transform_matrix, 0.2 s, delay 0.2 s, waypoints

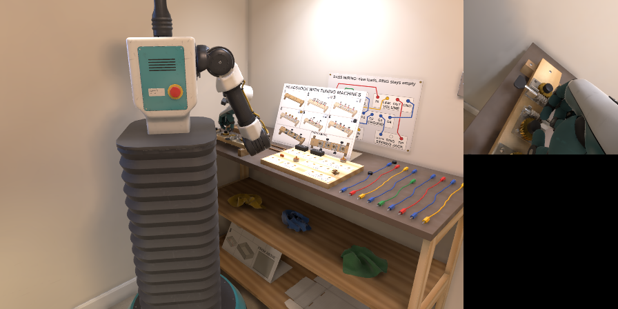R 400 -233 77, 0 2 -100, 81 58 1, 6, tips 17 32 107, 18 62 108, 7 43 74, -10 40 65, -22 39 59. Base. Camera -1119 -124 510, 93 -8 -35, -9 -100 -2
matrix: -0.585 0.811 0.005 0.400 0.811 0.585 0.017 -0.233 0.011 0.013 -1.000 0.077; gripper: 0.006; thumb: 0.017 0.032 0.107; index: 0.018 0.062 0.108; middle: 0.007 0.043 0.074; ring: -0.010 0.040 0.065; little: -0.022 0.039 0.059
base: 0.000 0.000 0.000

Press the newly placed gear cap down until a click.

matrix: -0.586 0.810 0.005 0.400 0.810 0.586 0.009 -0.233 0.005 0.009 -1.000 0.070; gripper: 0.000; thumb: 0.018 0.036 0.107; index: 0.019 0.054 0.108; middle: 0.006 0.044 0.075; ring: -0.010 0.040 0.066; little: -0.021 0.039 0.060
base: 0.000 0.000 0.001
